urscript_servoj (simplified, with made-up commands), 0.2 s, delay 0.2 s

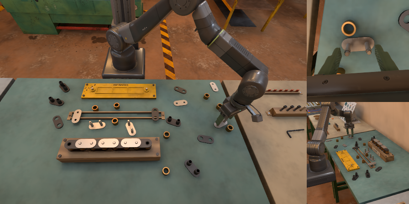R joints -54 58 53 0 69 29, 497 497 45, 0 0 -100, 43 -90 0, 64. Torso joints 441. Base. Camera 837 140 626, -60 5 -80, 2 100 5
servoj([-0.9495, 1.0081, 0.9237, -0.0034, 1.2085, 0.5104])
rq_move(108)
set_torso([0.441])
set_base([0.000, 0.000, 0.0000])

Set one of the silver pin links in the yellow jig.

servoj([-0.9491, 1.0302, 0.9368, -0.0033, 1.1717, 0.5099])
